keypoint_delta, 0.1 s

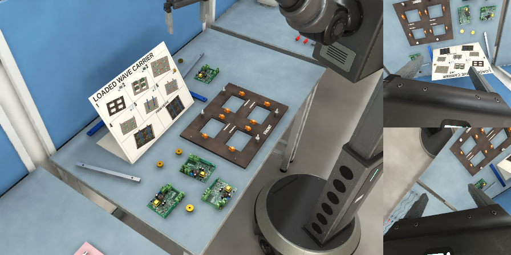R 403 588 1235, 1 100 0, -92 1 -40, 98. L -21 565 984, 0 100 0, -83 0 -55, 110. Base. Camera 1049, -1 73 69, 100 1 0

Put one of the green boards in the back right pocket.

R494560520502501488493499512 L500500500
